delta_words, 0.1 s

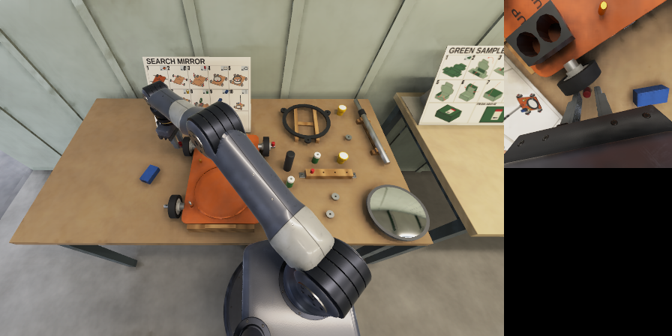R -291 647 540, 0 100 -1, -25 -1 -97, 26. Base. Head 0 57. Camera 716, 0 84 54, 100 0 0

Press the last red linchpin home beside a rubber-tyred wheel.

R right 11 up 42 near 2 cw 2 open 1 B500500500
